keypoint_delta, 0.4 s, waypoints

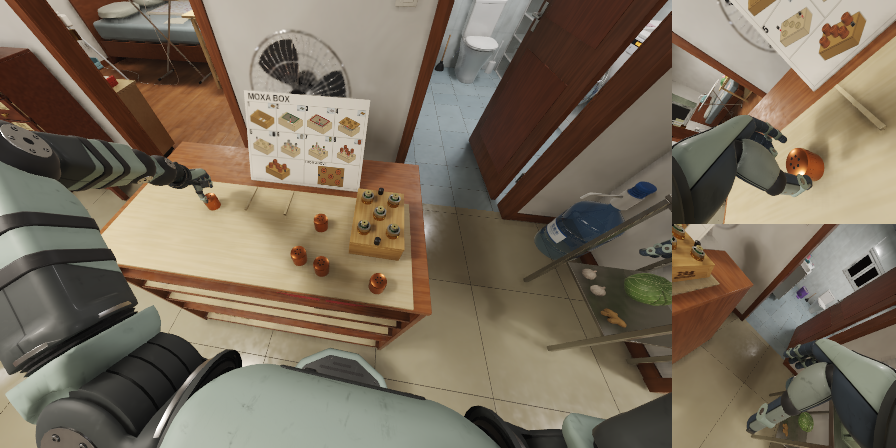R 506 325 128, 1 100 1, 23 -1 97, 81, tips 13 -10 103, 18 89 104, 3 90 105, -11 90 102. L -414 532 506, 0 100 0, 9 0 -100, 36, tips 13 -6 104, 13 -72 106, 5 -37 62, -8 -34 55. Base. Head 11 54. Camera 614, 0 81 58, 100 0 0

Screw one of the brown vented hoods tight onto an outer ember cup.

R501500500499501500499501500 L486503504501500505500501496t500500500i500500500m500500500r500500500 B500500500
